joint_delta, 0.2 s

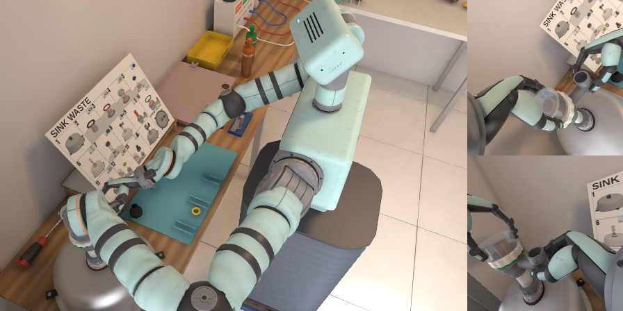R joints 73 -10 -66 61 15 -41 143, 466 342 1007, 0 91 -42, 100 0 0, 24, tips 13 17 105, 18 52 106, 4 55 105. L joints 30 100 -27 109 104 -58 34, 464 421 1056, -1 1 -100, -99 16 1, 55, tips 13 -6 105, 20 -73 105, 5 -73 105. Torso joints 285. Base. Camera 30 681 1839, 19 -61 -77, -93 -37 6

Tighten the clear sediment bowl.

R500500500499501500500485t501513498i499491497m500497499 L488450538404718443127485t501486500i499507500m500508499 B500500500
